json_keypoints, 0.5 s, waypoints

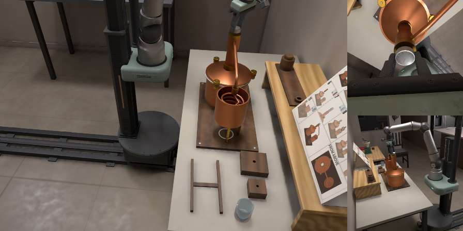R 433 -202 1085, -13 12 -98, -64 -77 0, 39. Base. Camera 282 -1342 1596, -7 74 -67, 100 10 1
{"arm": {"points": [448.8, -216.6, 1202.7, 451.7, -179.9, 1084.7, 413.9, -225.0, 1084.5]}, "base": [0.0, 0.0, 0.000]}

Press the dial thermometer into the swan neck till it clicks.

{"arm": {"points": [448.8, -216.6, 1186.2, 448.5, -183.5, 1068.3, 416.9, -221.2, 1068.1]}, "base": [-0.2, 0.0, 0.000]}
